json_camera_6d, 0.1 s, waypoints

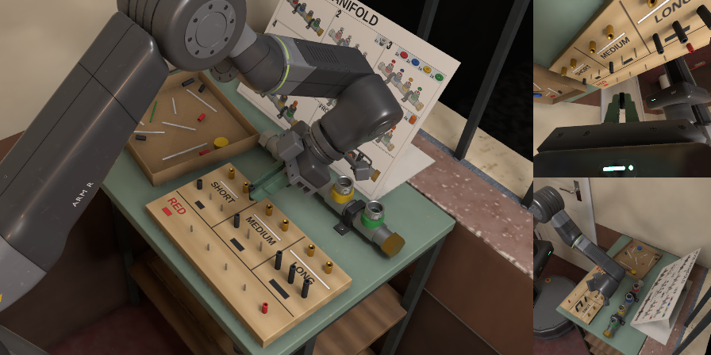R -13 20 980, -74 54 40, 12 69 -71, 9. Base. Camera 855, 7 -69 -72
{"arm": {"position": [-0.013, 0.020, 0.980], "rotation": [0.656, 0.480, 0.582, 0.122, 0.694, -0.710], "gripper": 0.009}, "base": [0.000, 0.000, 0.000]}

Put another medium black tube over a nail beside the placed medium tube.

{"arm": {"position": [-0.015, 0.066, 1.016], "rotation": [0.581, 0.489, 0.651, 0.160, 0.715, -0.681], "gripper": 0.000}, "base": [0.000, 0.001, -0.001]}
